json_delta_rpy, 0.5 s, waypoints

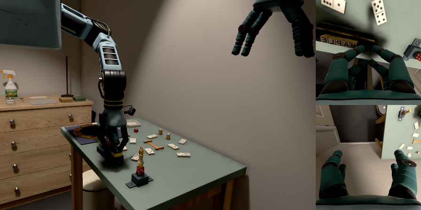R 462 -360 381, 0 0 -100, 0 100 0, 112, tips 19 -66 131, 19 66 131, -19 66 131, -19 -66 131. L 291 17 57, 1 0 -100, 23 -97 0, 13, tips 19 15 131, 19 -15 131, -19 -8 128, -19 8 128. Base. Camera 7 -599 343, 58 79 -20, 81 -58 6

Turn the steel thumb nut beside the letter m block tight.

{"right": {"position": {"x": 0.1, "y": 0.1, "z": 0.0}, "index": {"index_x": 0.0, "index_y": -0.1, "index_z": 0.0}}, "left": {"position": {"x": 2.0, "y": 14.0, "z": -0.4}, "rotation": {"roll": 0.1, "pitch": 0.4, "yaw": -42.5}, "grip": 0.00, "thumb": {"thumb_x": 0.0, "thumb_y": -4.9, "thumb_z": -1.8}, "index": {"index_x": 0.0, "index_y": 6.1, "index_z": -2.1}, "middle": {"middle_x": 0.0, "middle_y": -0.5, "middle_z": -0.5}, "ring": {"ring_x": 0.0, "ring_y": 0.5, "ring_z": -0.5}}}
